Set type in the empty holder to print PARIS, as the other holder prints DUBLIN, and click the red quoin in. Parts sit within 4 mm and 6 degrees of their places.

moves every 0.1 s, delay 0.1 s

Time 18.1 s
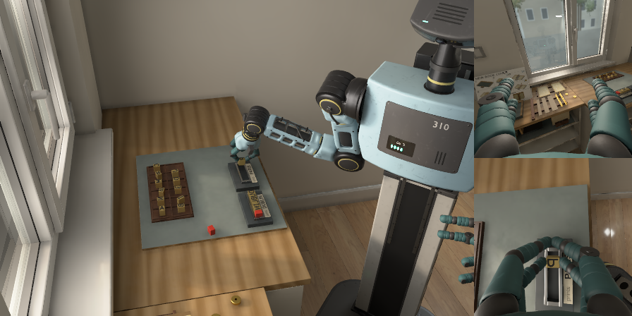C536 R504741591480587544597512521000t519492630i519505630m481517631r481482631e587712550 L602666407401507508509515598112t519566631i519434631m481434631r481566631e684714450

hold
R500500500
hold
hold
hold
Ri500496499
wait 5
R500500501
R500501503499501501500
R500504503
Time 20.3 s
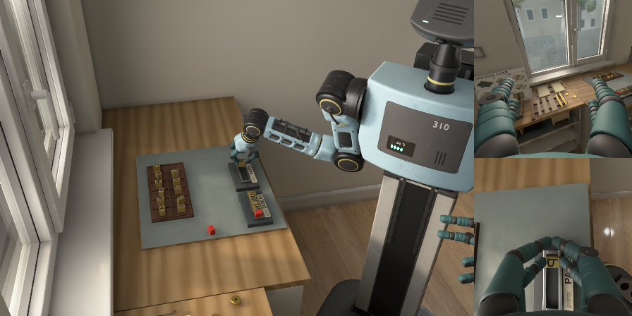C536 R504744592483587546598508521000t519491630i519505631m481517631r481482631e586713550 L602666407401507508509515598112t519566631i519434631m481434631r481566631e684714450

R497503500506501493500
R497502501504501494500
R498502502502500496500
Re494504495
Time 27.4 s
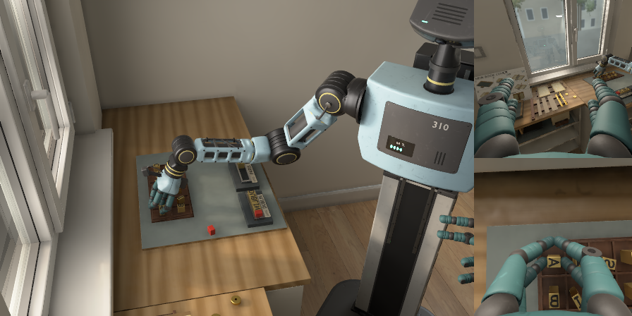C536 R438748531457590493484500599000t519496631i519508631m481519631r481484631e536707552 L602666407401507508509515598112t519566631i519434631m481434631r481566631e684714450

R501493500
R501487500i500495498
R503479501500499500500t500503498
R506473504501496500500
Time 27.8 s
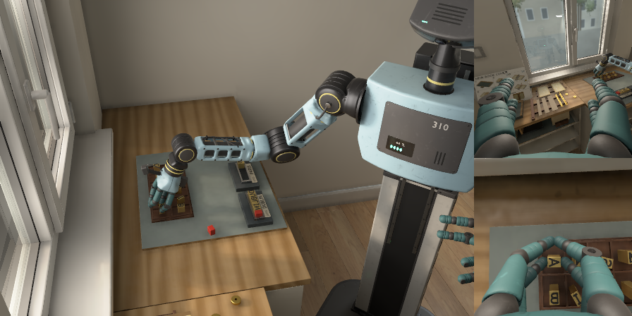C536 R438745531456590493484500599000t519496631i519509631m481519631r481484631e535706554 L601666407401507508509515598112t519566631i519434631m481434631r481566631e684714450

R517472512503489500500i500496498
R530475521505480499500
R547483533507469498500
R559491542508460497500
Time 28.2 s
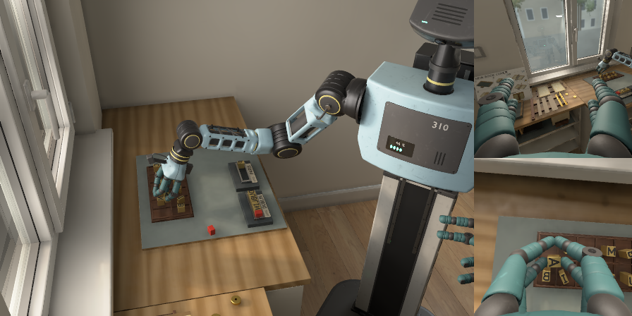C536 R449736539460591487459494591000t519496631i519509631m481519631r481484631e541706562 L601666407401507508509515598112t519566631i519434631m481434631r481566631e684714450

R568497549508454497500t500502499
R572500551507452498500
R573500553505451499500
R574500554503450499500
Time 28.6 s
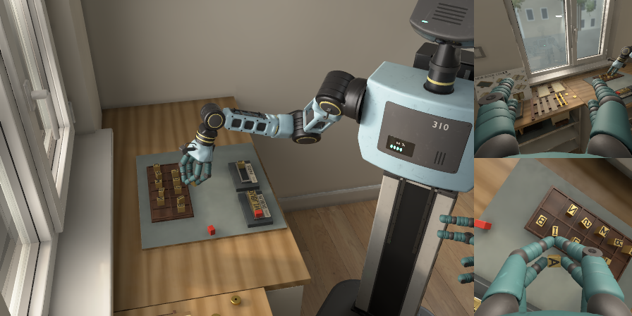C536 R473736556472593475417489555000t519496631i519509631m481519631r481484631e560701575 L602666407401507508509515598112t519566631i519434631m481434631r481566631e684714450

R574500556501449500500
R573500556499450501500
R568501552497454501500
R559503546495460501500
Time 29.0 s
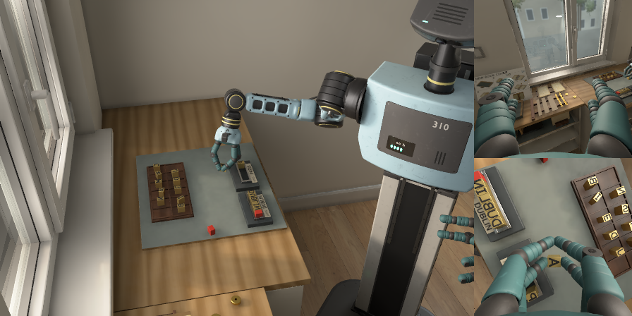C536 R495736572486592464401488508000t519496631i519509631m481519631r481484631e578693583 L602666407401507508509515598112t519566631i519434631m481434631r481566631e684714450

R542507533496471501500
R526510521497482500500
R513512510
R506512504e500506496
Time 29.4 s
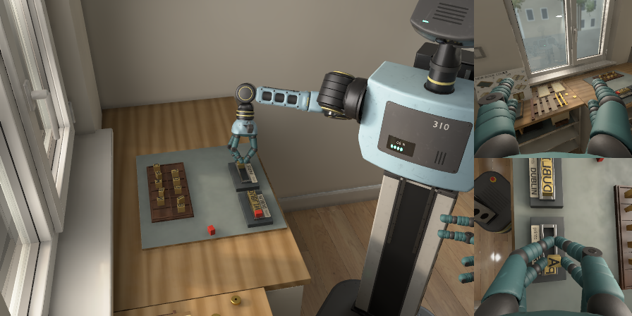C536 R506739580496591458403487482000t519496631i519509631m481519631r481484631e582689584 L602666407401507508509515598112t519566631i519434631m481434631r481566631e684714450

R502510501500499500500e498510493
R501508500e498511492
Re498507495
R500502500i500497499
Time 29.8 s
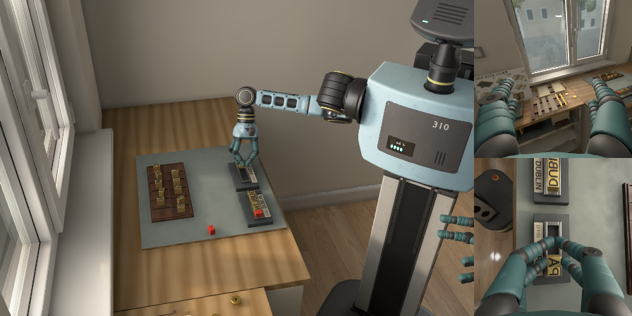C536 R507742581496590458403487481000t519496631i519509631m481519631r481484631e582692582 L602666407401507508509515598112t519566631i519434631m481434631r481566631e684714450

R500501500t500502499
Ri500497498
hold
hold
hold
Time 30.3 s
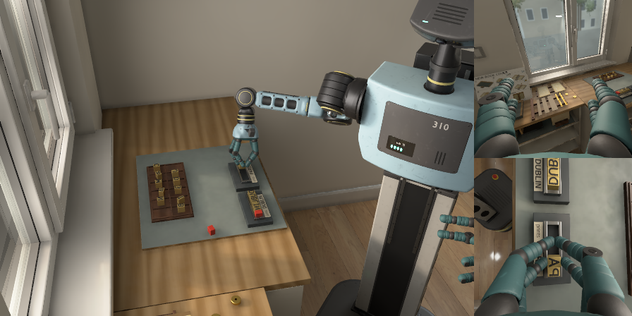C536 R507743581496591458403487481000t519496631i519509630m481519631r481484631e582693582 L602666407401507508509515598112t519566631i519434631m481434631r481566631e684714450

R501502500
R501503501501501501500
R501504501
R502502500
R502502500
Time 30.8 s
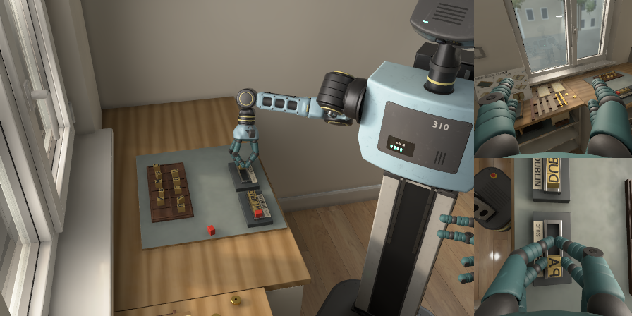C536 R507744581495591458403486482000t519496631i519509630m481519631r481484631e582693581 L602666407401507508509515598112t519566631i519434631m481434631r481566631e684714450

hold
R499502500502501497500
R498503499504501494500
R497503499506501493500
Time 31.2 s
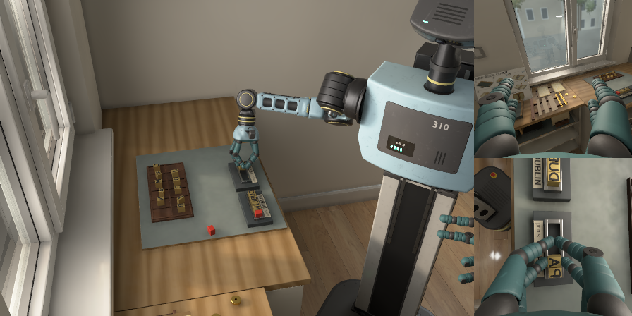C536 R507745581497592460402489482000t519496631i519509630m481519631r481485631e581693582 L602666407401507508509515598112t519566631i519434631m481434631r481566631e684714450

R497503500506500493500
R498503501504500494500
R499502501502500496500
R499502501
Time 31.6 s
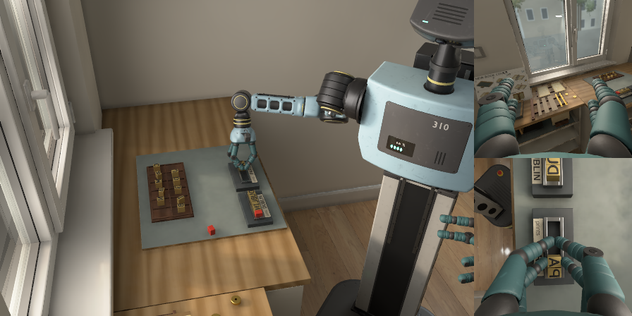C536 R506746581504594465402498482000t519496631i519509630m481519631r481485631e578692583 L602666407401507508509515598112t519566631i519434631m481434631r481566631e684714450

hold
R500501500
hold
hold
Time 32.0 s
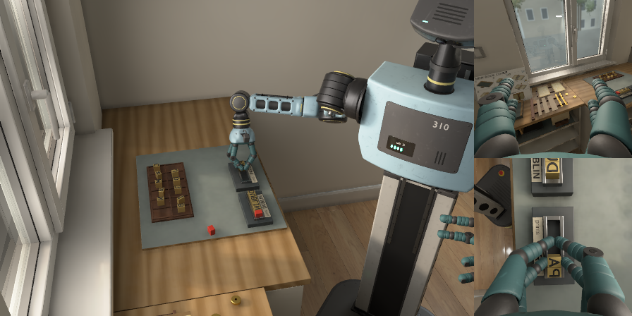C536 R506746581504594465402498482000t519496631i519509630m481519631r481485631e577692583 L602666407401507508509515598112t519566631i519434631m481434631r481566631e684714450

hold
hold
R500501499
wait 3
Rt500500499i500498499r500504498
Rt500492500i500505500m500498499r500500499
Rt500484501i500512501m500501500r500495500
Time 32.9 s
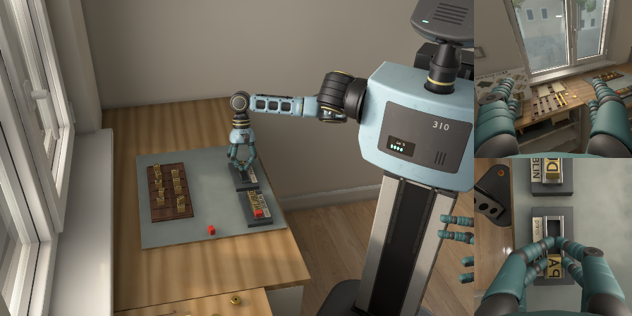C536 R506747581504594465402498482000t519494630i519510630m481519631r481484631e577692583 L602666407401507508509515598112t519566631i519434631m481434631r481566631e684714450

Rt500483501i500514501m500503500r500494501
Rr500495501
Ri500505500
R500499500t500499500r500499500
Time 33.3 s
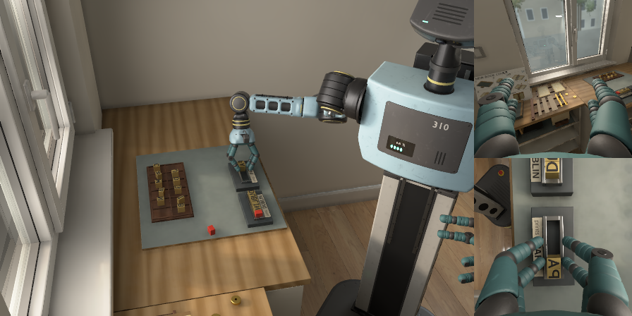C536 R506747581504594465402498482029t519477631i519523631m481522631r481478631e577692583 L602666407401507508509515598112t519566631i519434631m481434631r481566631e684714450

hold
R500497500
R500493500t500501500i500499500
R499487500500501500500
R497480500501502500500
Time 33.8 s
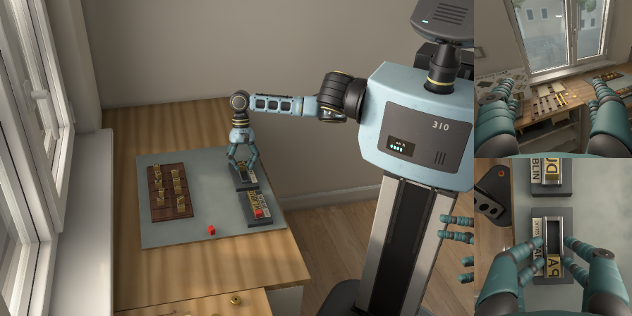C536 R505744581504594465402498482028t519478631i519522631m481522631r481479631e577692584 L602666407401507508509515598112t519566631i519434631m481434631r481566631e684714450

R487477498502507501500
R472478496503514503500
R452483493503524505500
R433491491503534506500
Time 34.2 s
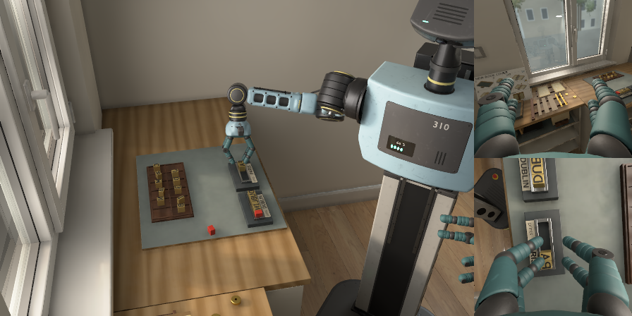C536 R497738580497595468400496496027t519478631i519522631m481522631r481479631e573691584 L602666407401507508509515598112t519566631i519434631m481434631r481566631e684714450

R420496491502540507500
R413498491500544506500
R410499492497544506500
R410500493494544505500
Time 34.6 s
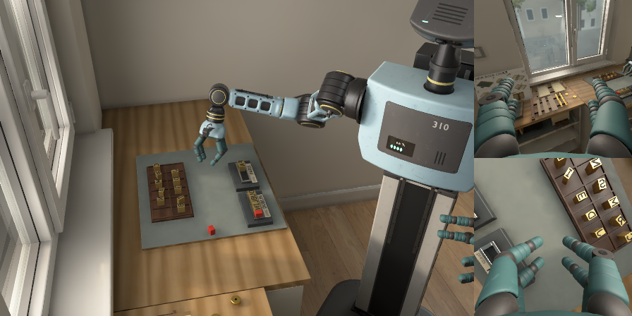C536 R464737577476594475413490549027t519478631i519522631m481522631r481478631e555695581 L602666407401507508509515598112t519566631i519434631m481434631r481566631e684714450

R412502494491543504500
R416504495490541503500
R427505496490535502500
R444506498492527501500
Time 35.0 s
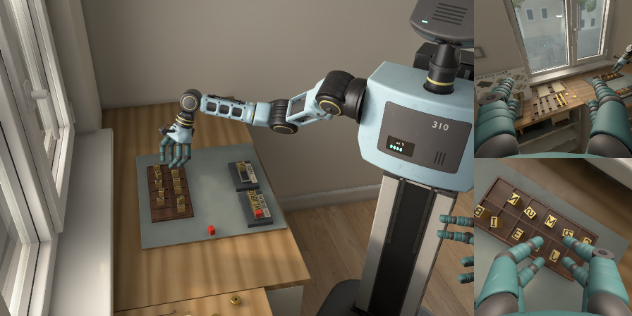C536 R436739575463590478444498583027t519478631i519522631m481522631r481478631e533693572 L601666407401507508509515598112t519566631i519434631m481434631r481566631e684714450

R464506499494518501500
R482505500497510501500
hold
hold
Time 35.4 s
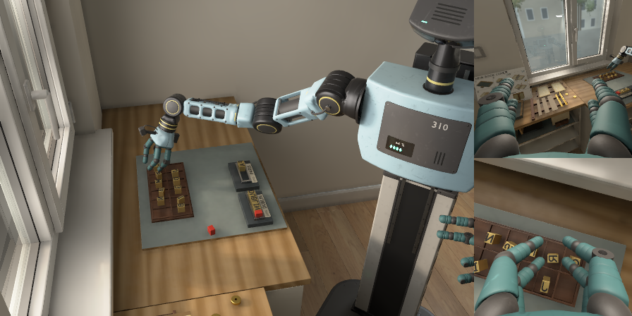C536 R429740575461589479454501589027t519478631i519522631m481522631r481478631e525690568 L601666407401507508509515598112t519566631i519434631m481434631r481566631e684714450

R501501500
hold
hold
hold
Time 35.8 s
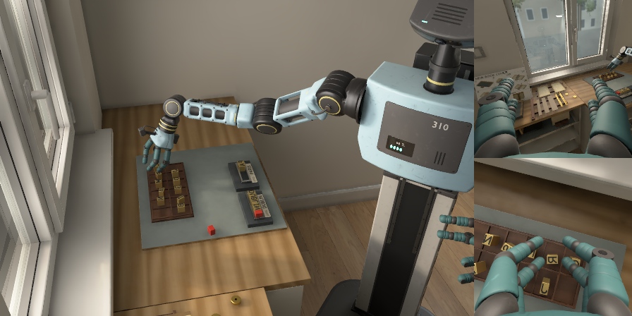C536 R429741575460589479454500589027t519478631i519522631m481522631r481478631e525690568 L602666407401507508509515598112t519566631i519434631m481434631r481566631e684714450

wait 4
R502498501
hold
hold
hold
R503505500
R504511500500500501500
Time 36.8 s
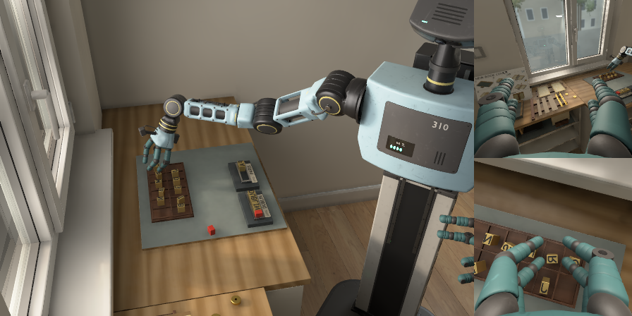C536 R429741576460589479454500589027t519478631i519522631m481522631r481478631e525690568 L602666407401507508509515598112t519566631i519434631m481434631r481566631e684714450

R503516500
R502515500t500506500i500495500m500495500r500505500
R501512500
R501509500t500506500i500495500m500495500r500505500
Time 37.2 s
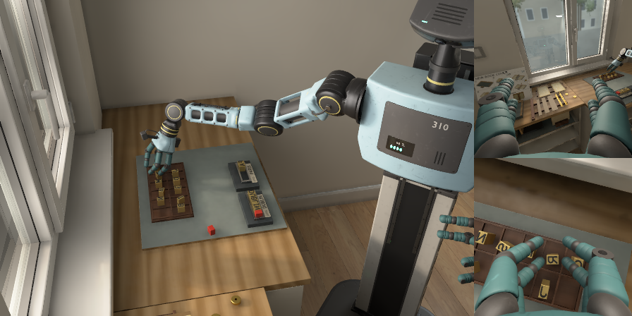C536 R430746575460589479454500589022t519481631i519520631m481520631r481480631e526692567 L602666407401507508509515598112t519566631i519434631m481434631r481566631e684714450

R501505500t500506500i500495500m500495500r500505500
R502503500t500506500i500495500m500499500r500500499
Rt500506499i500495500m500500499r500500499
Rt500506499i500495500m500500499
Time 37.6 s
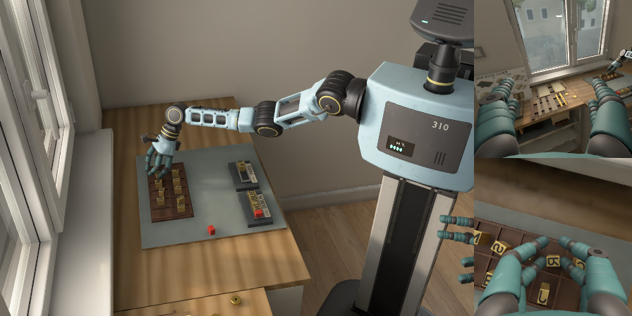C536 R430748575460589479454500589008t519489631i519513631m481518631r481482631e526692566 L602666407401507508509515598112t519566631i519434631m481434631r481566631e684714450

Rt500505500i500495500
Rt500504500i500495500
Rt500503500i500495500m500500501r500499500
Rt500502500i500495500m500500501
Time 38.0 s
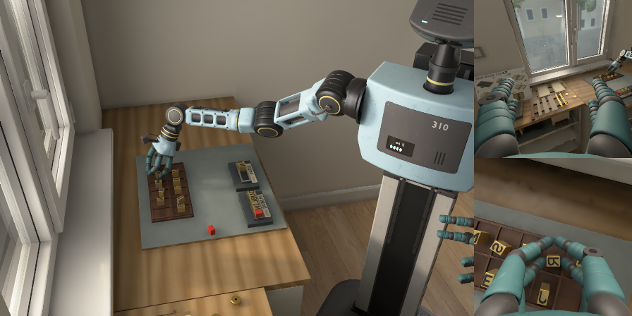C536 R430748575460589479454500589000t519494631i519509631m481519631r481482631e526692566 L602666407401507508509515598112t519566631i519434631m481434631r481566631e684714450

Rt500502499i500497498m500496499r500504499
Rt500504499i500495498m500494498r500506499
Rt500504498i500495497m500494498r500506499
Ri500495498
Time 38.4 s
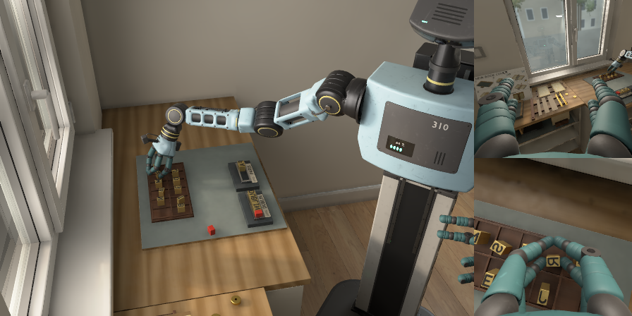C536 R430748575460589479454500589000t519495631i519508631m481518631r481483631e526692566 L602666407401507508509515598112t519566631i519434631m481434631r481566631e684714450

hold
hold
hold
R500499501e496505489
R500498501e492511477
